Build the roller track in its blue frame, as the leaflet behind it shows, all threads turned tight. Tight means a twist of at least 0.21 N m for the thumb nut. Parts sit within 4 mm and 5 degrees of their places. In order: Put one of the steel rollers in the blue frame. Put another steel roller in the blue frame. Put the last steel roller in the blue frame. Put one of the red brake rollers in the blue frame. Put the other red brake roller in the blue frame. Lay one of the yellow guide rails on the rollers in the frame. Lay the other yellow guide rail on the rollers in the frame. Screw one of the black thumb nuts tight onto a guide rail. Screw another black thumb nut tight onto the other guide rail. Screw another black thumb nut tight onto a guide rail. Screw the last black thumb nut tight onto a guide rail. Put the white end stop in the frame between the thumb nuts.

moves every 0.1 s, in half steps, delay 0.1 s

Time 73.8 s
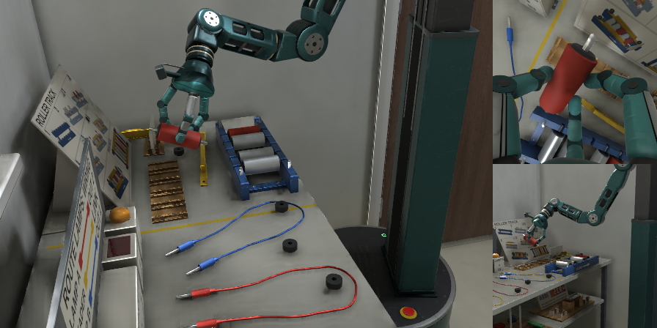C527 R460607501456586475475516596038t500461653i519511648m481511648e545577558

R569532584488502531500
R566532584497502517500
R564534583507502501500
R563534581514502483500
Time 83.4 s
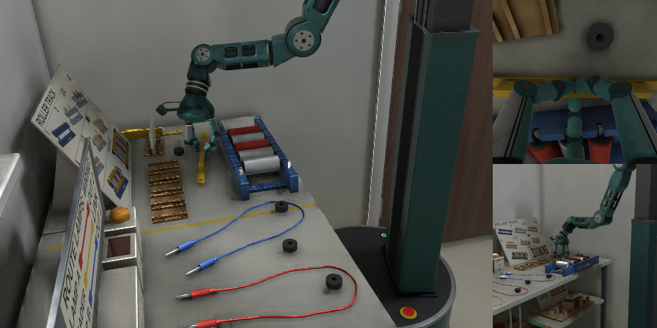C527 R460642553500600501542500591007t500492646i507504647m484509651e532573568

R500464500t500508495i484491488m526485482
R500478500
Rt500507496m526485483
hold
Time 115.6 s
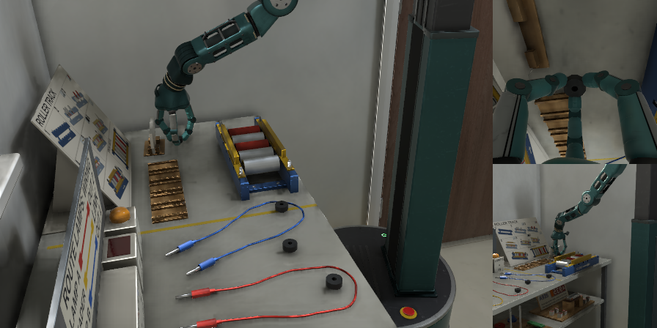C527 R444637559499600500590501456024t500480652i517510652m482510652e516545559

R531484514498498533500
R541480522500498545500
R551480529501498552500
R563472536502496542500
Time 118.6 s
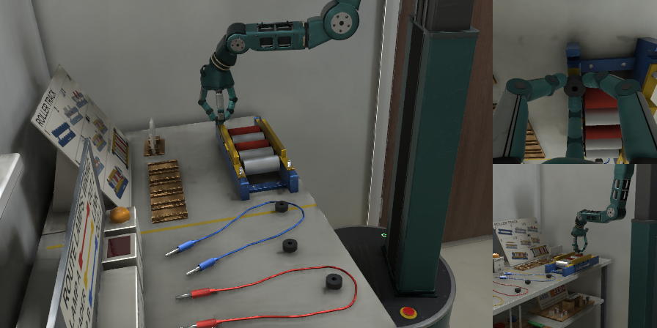C527 R474631577500600500593500464024t500480652i517510652m482510652e556563568

hold
R500502500
hold
hold
R500502500499540499500
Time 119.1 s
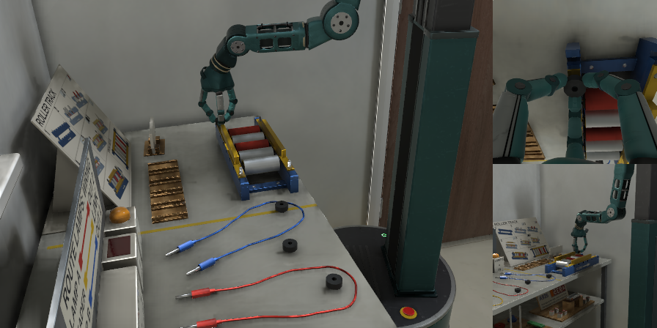C527 R474632577500600500593500464024t500480652i517510652m482510652e555563568

R501502499499580499500
R501502499500598500500
R501502499500606500500t500510496i488492493m512492494
R501502499500610500500
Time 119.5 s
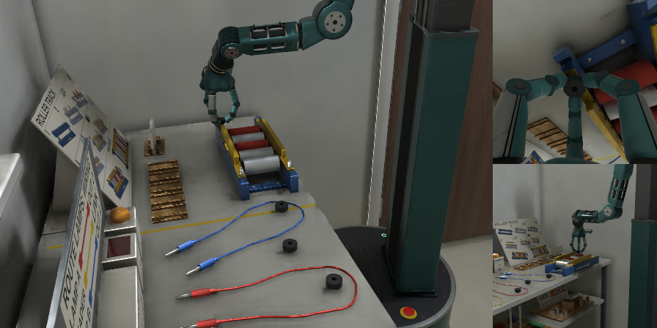C527 R474632577500600499559500419024t500479652i517510652m482510652e551562567

R500502497501610499500i488492494m512491494
R499502499500610497500t500511496i488492494m512491494
R499502499499610499500i488492494m513491494
R499502499499610499500i487492494m512491494
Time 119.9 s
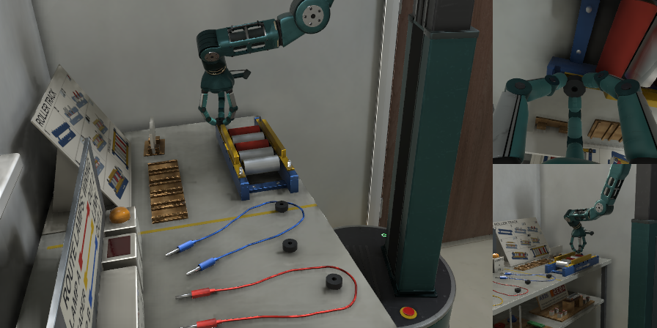C527 R474632577499600500481500402024t500480652i517510652m482510652e536557565

R499502499499610499500t500510496i488492494m512491494
R499502499499610499500i489492494m511492494
R499502499499608499500t500509496i489493494m511492494
R499502499499608499500i490493495m510492495
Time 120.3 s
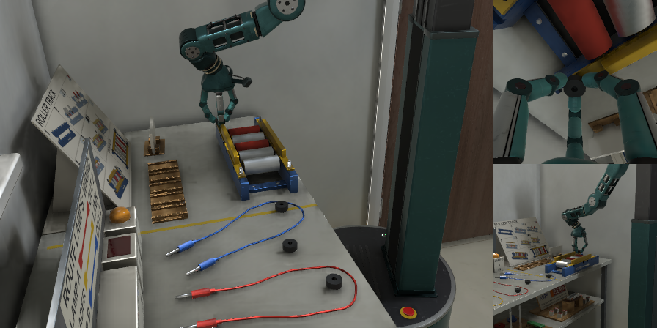C527 R474632577500600501415500447024t500480652i517510652m482510652e521549567

R499502499497610500500i490493495m510492495
R499502499499610501500i490493495m511492495
R499502499499610501500i489493495m511492494
R497502500499610501500i489493495m511491494
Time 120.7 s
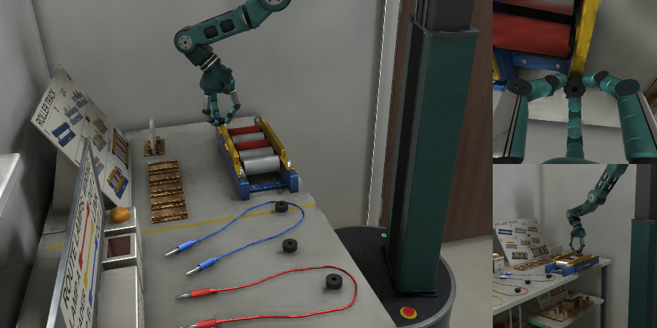C527 R474632577500600501403500525024t500480652i517510652m482510652e515545573

R497502500499610501500i489493495m511491494
R497502500499610501500m511492494
R499502501497610503500m511492494
R499502501499610504500m511492494
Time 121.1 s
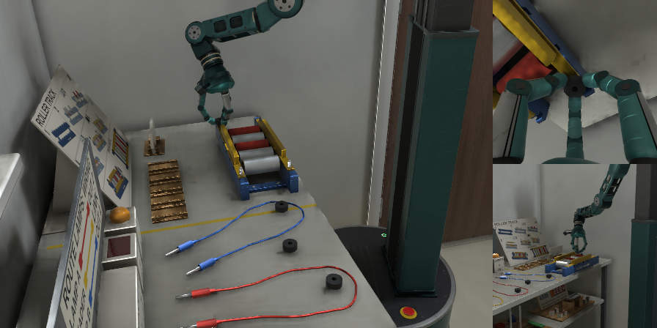C527 R474632577501600501452500588024t500480652i517510652m482510652e523550578

R499502501500610503500m511492494
R499502501500610503500i489493494m510492494
R499502501500612503500i489493494m510492494
R499502501501612501500i489492494m511492494
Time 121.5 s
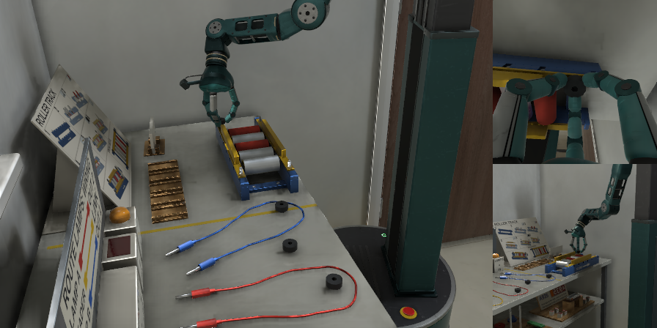C527 R474632577501600500531500595024t500480652i517510652m482510652e538558576

R500502500501610501500t500510496i488492494m512491494
R500502500503606503500i487492494m512491494
R501502501503598503500i487492494m512491494
R501502501503578503500t500506497i492495496m507494496
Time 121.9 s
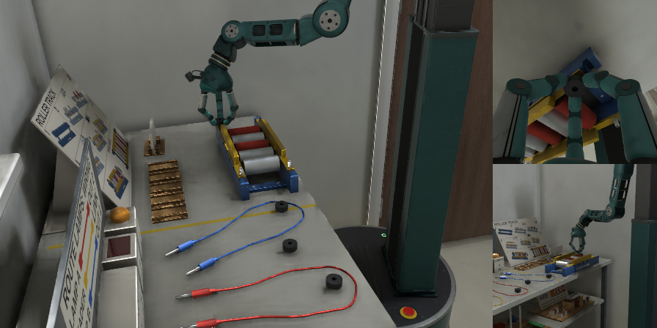C527 R474632577501600499593499536024t500480652i517510652m482510652e553563571

R500502500503544503500t500501499i499499499m501499499
R500500500503516503500t500499500i501500500m499500500
R500496500501504501500t500499500i501501500m499501500
R499492501501486501500t500498500i501501500m498501500
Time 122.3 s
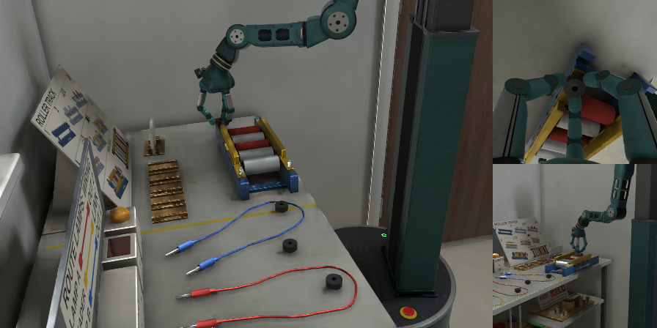C527 R474632577500600499599500517027t500478652i519511652m481511652e555563570

R499488504501450501500t500498500i502501500m498501500
R499486504501418501500t500494500i506503500m494503500
R497490503500402500500t500494500
R497496503500396500500
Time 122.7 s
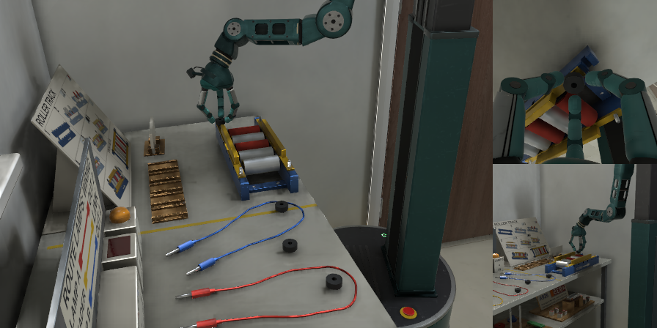C527 R474630577500600500577500564038t500472652i524514652m477513652e551562572

R497500503500394500500i502501500m497501500
R497500500499396499500
R497498500499396499500
R499498501500394500500m499500500
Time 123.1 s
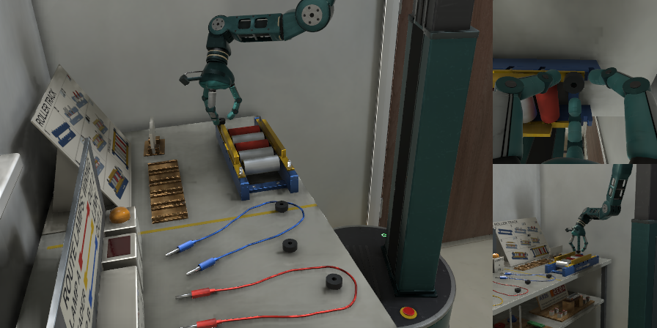C527 R474629577500600500519500598042t500470652i525515652m474515652e541559576

R500500500500394500500
R499500499500396497500
R499502499501396499500
R499502499501396499500
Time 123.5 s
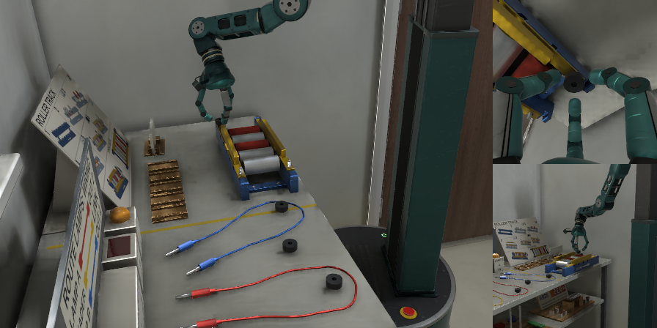C527 R474630577499600500436500577043t500470652i526515652m474515652e523550577

R500502500501396499500
R500500500500396500500
R501500499500394500500
R500500497501394499500
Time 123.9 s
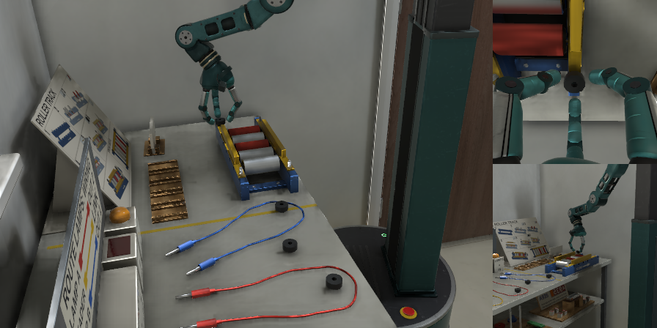C527 R474630577500600500400500509043t500470652i526515652m474515652e517546573

R500500497501396499500
R500498500500396500500
R500498500500396500500
R501498499501396501500
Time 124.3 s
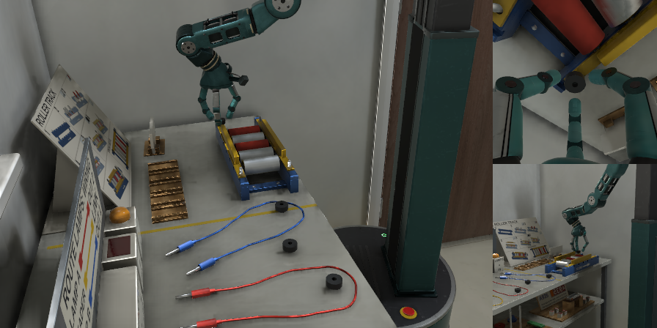C527 R474630577500600499417500444043t500470652i526515652m474515652e520548568

R501498499501396501500
R503498500501394501500
R503500500501394501500
R503502500500396500500
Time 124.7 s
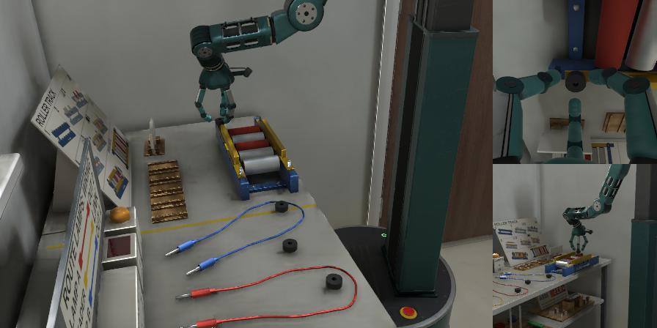C527 R474629577500600500491500400043t500470652i526515652m474515652e536558565

R501506499500396500500
R501510499501406501500t500502500i498499500m502499500
R501510499501442501500t500508500i493496500m506496500
R500508500t500500501i499499500m501500500
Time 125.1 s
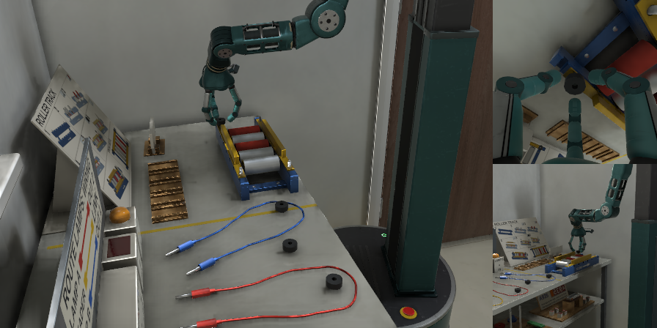C527 R474631577500600501552500414038t500473652i523514652m476514652e547561566

R499506499499496501500t500507498i490494496m509495497
R500502500499500501500t500502500i498499500m501499500
R501500499t500504500i498499501m502499501
Rt500502501i503502501m497502502
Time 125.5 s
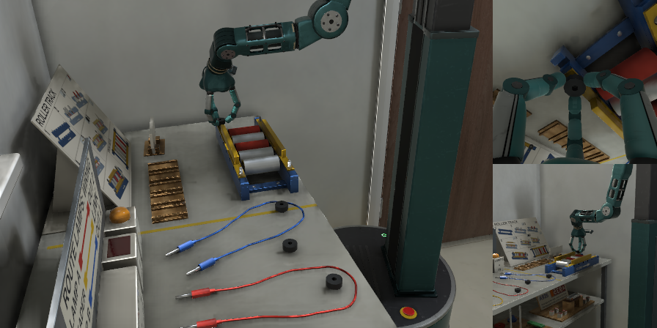C527 R474631577500600500553500415029t500477652i520511652m480512651e548562566

R500500500500510500500t500504498i494497497m505497498
R500502500499546499500t500508496i488493494m511493494
R501502499499584499500t500509496i486492494m513492494
R499500499500602500500t500510495i487493494m512493494
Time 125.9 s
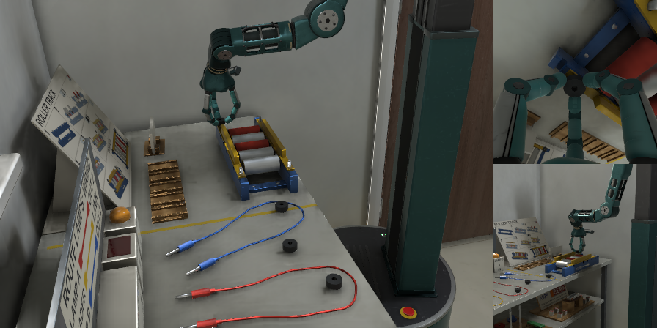C527 R474632577500600499532499405025t500479651i518510651m481511651e545561566

R499500499500604500500t500513494i484491492m515491492
R499500499500604500500t500515493i481489489m518489490
R499498499500606497500t500517491i479487487m520488488
R499498499500606497500t500520490i477486485m523486486
